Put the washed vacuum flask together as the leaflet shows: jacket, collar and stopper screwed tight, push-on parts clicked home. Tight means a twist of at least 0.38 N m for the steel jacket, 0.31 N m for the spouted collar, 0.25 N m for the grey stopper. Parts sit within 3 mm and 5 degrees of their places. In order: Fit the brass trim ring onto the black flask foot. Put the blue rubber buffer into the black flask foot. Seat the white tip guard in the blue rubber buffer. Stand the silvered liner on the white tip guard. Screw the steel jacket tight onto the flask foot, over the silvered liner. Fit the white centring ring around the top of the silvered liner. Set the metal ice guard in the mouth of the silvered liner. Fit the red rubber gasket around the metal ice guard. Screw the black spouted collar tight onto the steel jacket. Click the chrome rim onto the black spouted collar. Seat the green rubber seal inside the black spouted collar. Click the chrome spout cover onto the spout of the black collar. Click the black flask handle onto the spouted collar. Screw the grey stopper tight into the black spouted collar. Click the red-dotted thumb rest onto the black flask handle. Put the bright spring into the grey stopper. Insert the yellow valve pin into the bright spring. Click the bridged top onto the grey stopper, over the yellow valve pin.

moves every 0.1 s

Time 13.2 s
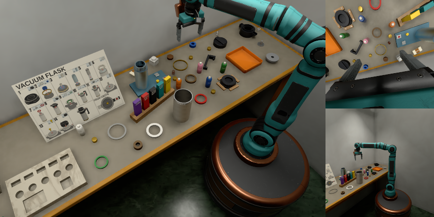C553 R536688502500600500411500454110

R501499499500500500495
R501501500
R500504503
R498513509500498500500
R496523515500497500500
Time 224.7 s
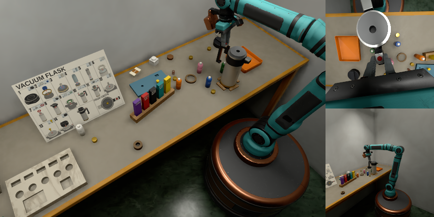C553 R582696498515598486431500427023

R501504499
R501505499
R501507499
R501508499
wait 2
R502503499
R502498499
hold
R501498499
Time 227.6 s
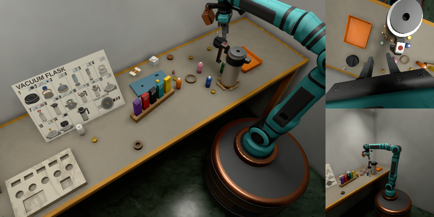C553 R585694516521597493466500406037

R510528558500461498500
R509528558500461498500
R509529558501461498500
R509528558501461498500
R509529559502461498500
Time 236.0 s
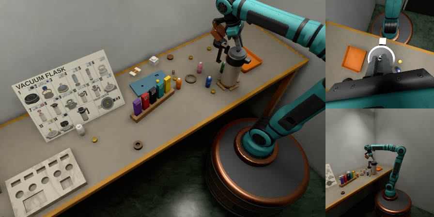C553 R598690484542589480456500410015

R501498499
hold
hold
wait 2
R500497499
R500496499
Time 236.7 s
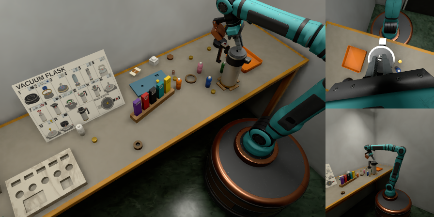C553 R598690484541589480456500410015

hold
hold
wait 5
R500498500502500506500
R500498500505500512500
R500498500508500516500
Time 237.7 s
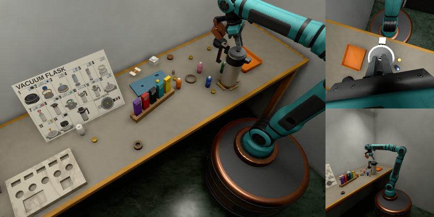C553 R597689484536591482456500410015

R500499500508500516500
R499499500506500511500
R499499500503500506500
hold
hold
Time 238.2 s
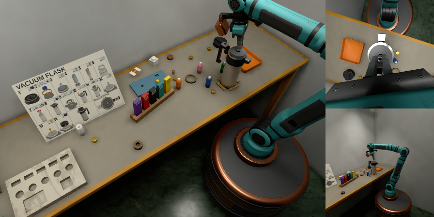C553 R597689485522597489456500410015

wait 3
R501500499
R501502498
R501504498
R501505498
R501506499
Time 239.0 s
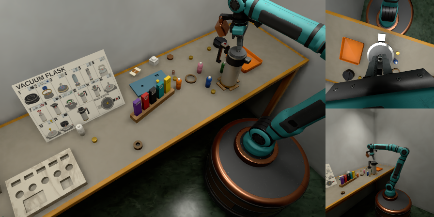C553 R597690484522597489456500410015

R501506499
R501506499
R501506499
R500506499
R500506499
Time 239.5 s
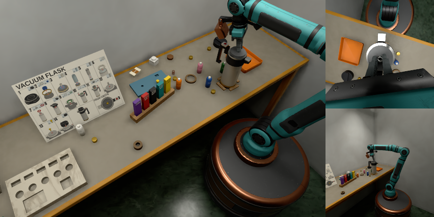C553 R597693484522597489456500410015

R500505499
hold
R501500499500500500512
hold
hold
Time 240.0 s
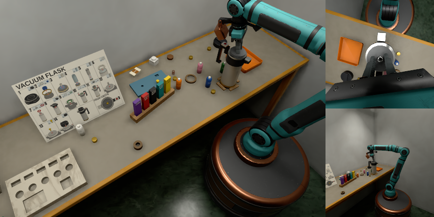C553 R597695484522597489456500410027

hold
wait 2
R500496499
R499491499500501500500
R492485499501503501500
R483481499501505501500
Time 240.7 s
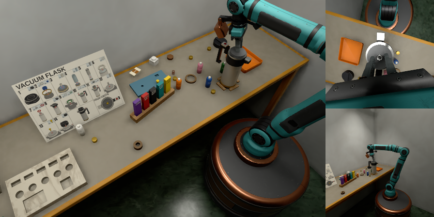C553 R596691484521597489454500411027

R468484498502509502500
R455490498502513502500
R444500497502517503500
R438508497503519504505
R436515496503519504500
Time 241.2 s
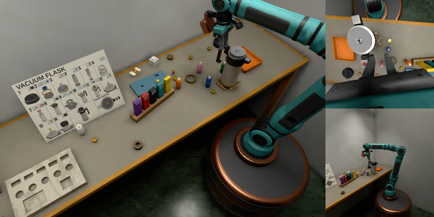C553 R574690484515598489436501424032

R436517496503519504500
R436519496503519504500
R437521497503519504500
R438524497503519504500
R439526498503519504500
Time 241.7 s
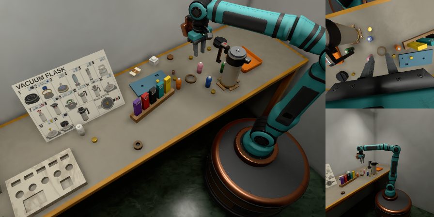C553 R546700483508599490416501445032

R440528498503518503500
R441529498504518502500
R442531498504517502500
R443533498504517502500
R444534498504517503500
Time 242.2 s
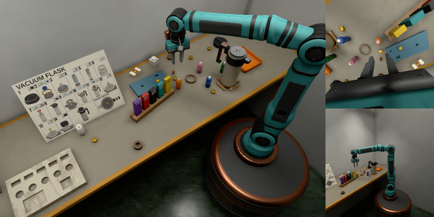C553 R519713482504600495405502469032

R445535498504517503500
R449537499504516502500
R455538499503514502500
R466538500502511502500
R477534499502508502500
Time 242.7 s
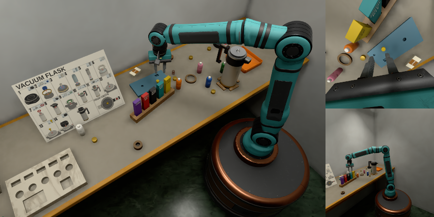C553 R499730482501600499400501491032

R488526499
R495517499
hold
R501502500
hold
hold
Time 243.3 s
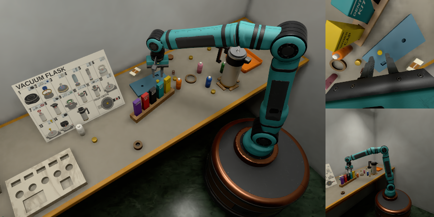C553 R496737481500600500400500493032

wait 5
R502498500
hold
hold
hold
R501504500
R501510500
R501518500
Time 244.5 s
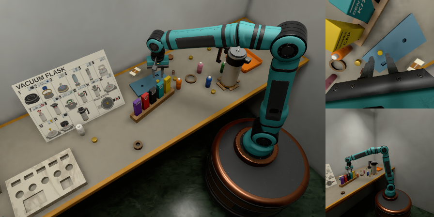C553 R497738482500600500400500493032

R501522500
R501522500
R502517500
R501509500
hold
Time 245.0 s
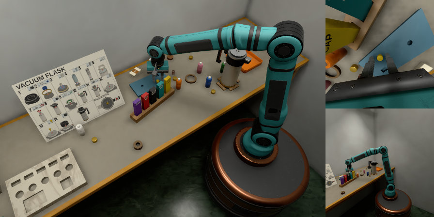C553 R497747482500600500400500493032

hold
R502498499500500500480
hold
hold
R501499500
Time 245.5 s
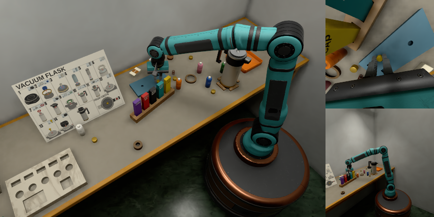C553 R497747482500600500400500493016

hold
R501499500500500500496
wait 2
R501495500
R502490500
R506479500
R513469500500498500500
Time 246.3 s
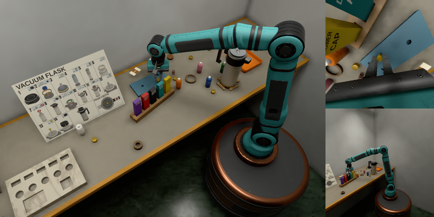C553 R498743482500600500400500493016

R525460500500496500500
R536457501500494500500
R545456501500494500500
R551457501500493500500
R554458501500492500500
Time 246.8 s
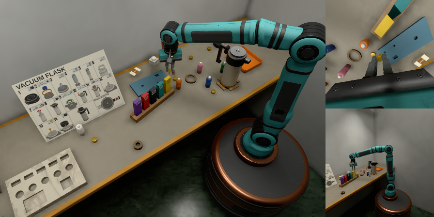C553 R515725482500600500401500484016

R555458501500492500500
R555459501500492499500
R556460502500492499500
R557462502500491499500
R558463502500491500500
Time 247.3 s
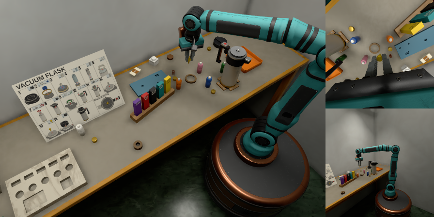C553 R539707483500600499404500471016

R559465501500491500500
R560467501500491499500
R561470501500491499500
R562471502501491499500
R563473502501491499500
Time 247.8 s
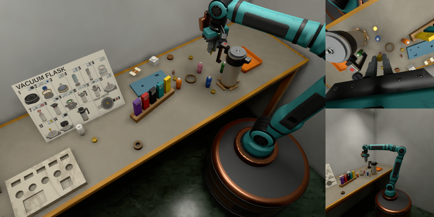C553 R566694484500600500409499458016

R563474502501491499500
R563476501500491499500
R560478501500491499500
R552485501500492499500
R540492501500494499500
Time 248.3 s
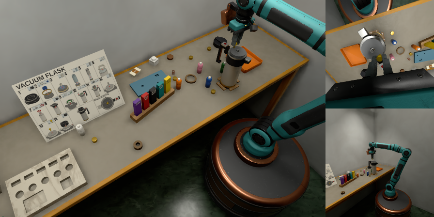C553 R592685485500600499415499447016

R525501501500496499500
R513505501
hold
R501502500
hold
hold
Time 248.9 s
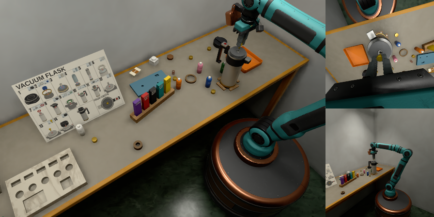C553 R596686485500600499417500444016

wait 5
R500500499
hold
hold
R500499499
hold
hold
R500500499
R500502499
R500504499
R500505500
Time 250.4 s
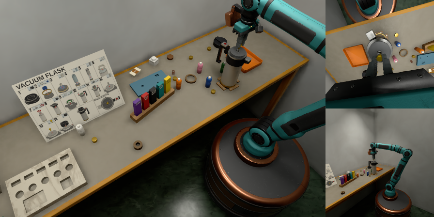C553 R596687485500600499417500445016

R500506500
R500506499
R501506499
R501506499
R501506500
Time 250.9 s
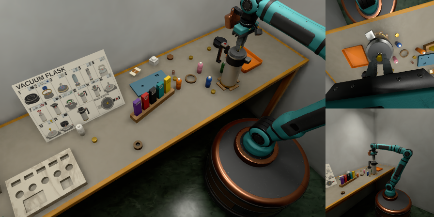C553 R596690485500600499417500444016

R500506499
R500506499
R500506499
R500506499
R500504500
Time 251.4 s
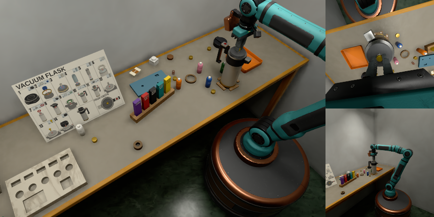C553 R596693485501600499417500445016

R500502500501500500513
hold
hold
hold
hold
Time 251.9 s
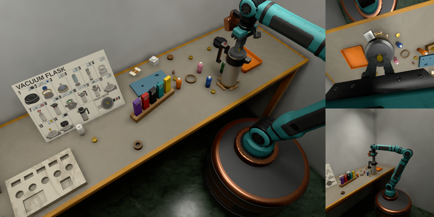C553 R596694485501600500417501445029

hold
R501499499
hold
hold
R500499499
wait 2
R500495500
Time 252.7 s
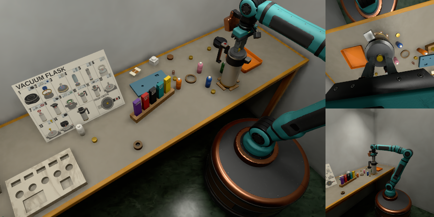C553 R596694485501600500417501445029

R500490501
R500483507
R501479516
R501482531
R501488545500499500500
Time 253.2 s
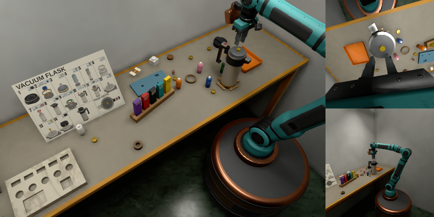C553 R596687492500600500417500444029

R500500557
R501508562500499500517
R501516564
R501519564500499500500
R501523563
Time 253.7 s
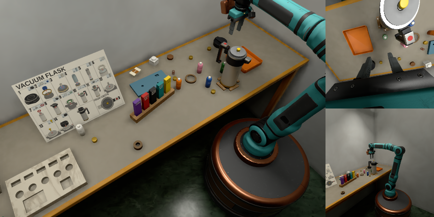C553 R596692520500600499418499443046

R502525562501499500500
R502529560
R501531558501499500500
R501533557
R501535556
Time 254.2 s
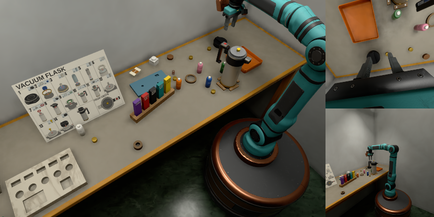C553 R597705547500600499418499442046

R501538554501499500500
R501541551
R500546544
R500549537
R500548525
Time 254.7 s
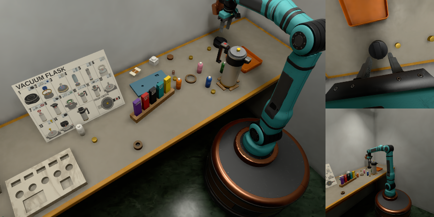C553 R597725567500600499419499442046

R500542516
R500530506
R500519502
R500509500
hold
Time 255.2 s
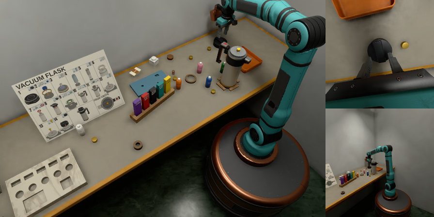C553 R597736570500600500419500442046

hold
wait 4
R500504499
R500510499500501500500
R500518499
R500522500500502500500
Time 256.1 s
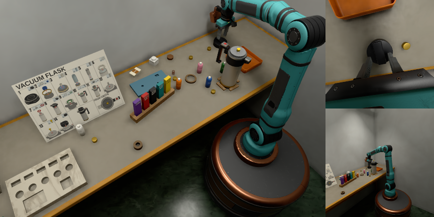C553 R597740570500600500418500442046

R500521499
R500517499
R500509499
hold
hold
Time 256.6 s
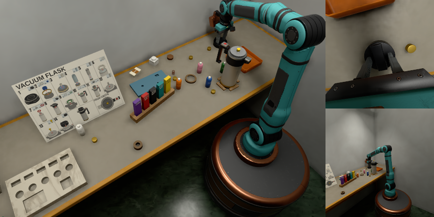C553 R597747570500600500418500443046

R500499499500500500460
R500499499500500500460
R500500499500500500463
hold
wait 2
R501496499
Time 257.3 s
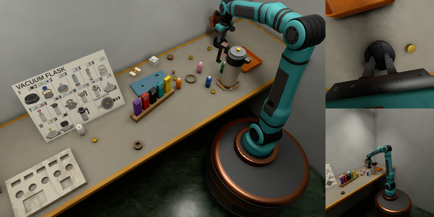C553 R597747570500600500418500443028

R501490499
R500478497
R500466494
R500454489
R500446482500499500500
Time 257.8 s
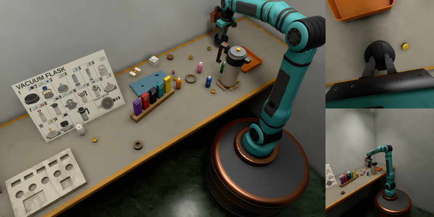C553 R597739569500600500418500443028

R500443474500498500500
R500444466500497500500
R500447461500497500500
R500448458500497500500
R500450456500497500500
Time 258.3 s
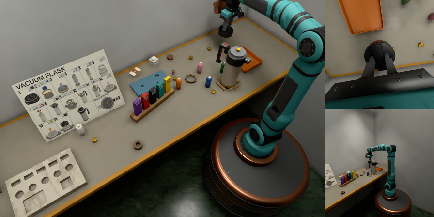C553 R597713555500600501420500440028

R499451454500497500500
R499453452499497500500
R500455451499497500500
R500458448499496500500
R500462446500496500500
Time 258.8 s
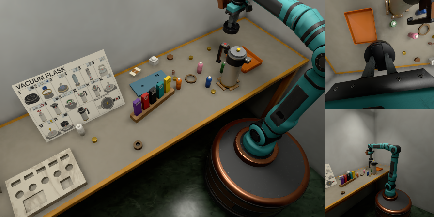C553 R597692534500600500423500436028

R500467442500496500500
R500473440499496500500
R500479437499496500500
R500485436499495500500
R500490435499495500500
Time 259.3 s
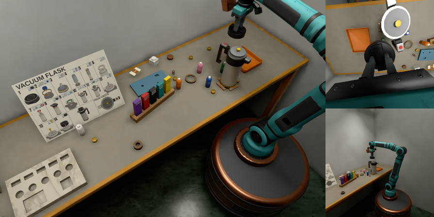C553 R597681510500600501427501432028

R500494438499496500500
R500499447499497501500
R500504459500497501500
R500507475
R500508487
